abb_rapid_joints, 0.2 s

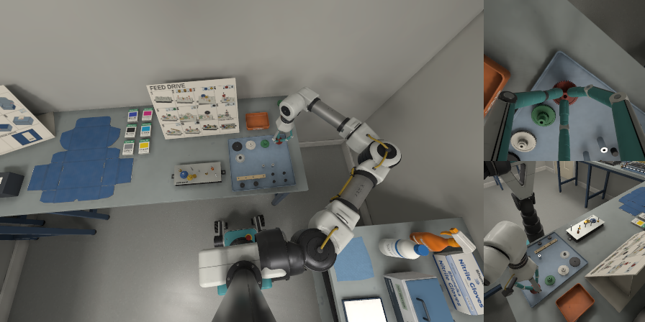R joints 95 55 -96 90 -90 84 31, 567 -270 847, 0 0 -100, -100 -8 0, 9, tips 0 -9 199, 10 6 199, -10 5 199. Torso joints 291. Base. Camera 107 -16 1790, 36 -4 -93, -12 -99 0
MoveAbsJ [95.0,54.9,-95.7,90.2,-90.4,84.2,30.6], vmax, fine, tool0;
g_MoveTo 8.9;
Set_thumb [0.0,-9.5,198.9];
Set_index [9.9,6.3,199.4];
Set_middle [-9.9,5.4,199.1];
Set_torso [291.3];
Set_base [0.0,0.0,0.0];

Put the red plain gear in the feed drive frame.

MoveAbsJ [98.7,52.5,-93.7,92.4,-88.1,89.1,34.9], vmax, fine, tool0;
g_MoveTo 0.0;
Set_thumb [0.0,1.5,194.9];
Set_index [-4.1,-2.2,194.0];
Set_middle [3.3,-2.5,194.0];
Set_base [0.0,-0.1,0.0];
